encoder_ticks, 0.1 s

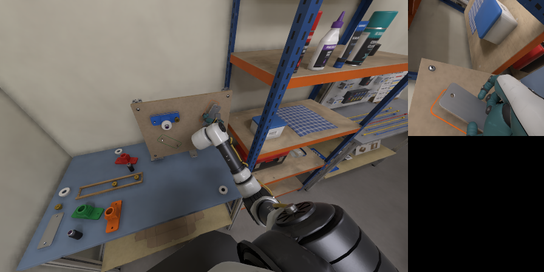R joints 18 23 113 150 77 -22, 575 -382 1138, 97 -25 3, -20 -85 -49, 27, tips 16 20 107, 17 78 109, 6 45 63, -10 43 56, -22 42 51. Torso joints 434. Base. Head -30 42. Camera 65 -46 1544, 64 -37 -67, -50 -87 0
2251,2305,3334,3760,2924,1803,27,16,20,107,17,78,109,6,45,63,-10,43,56,-22,42,51,434,0,0,2048,1708,2525

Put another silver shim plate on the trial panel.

2253,2303,3328,3759,2918,1808,12,16,34,101,19,59,102,6,45,63,-10,44,56,-22,42,51,434,0,0,2048,1709,2525
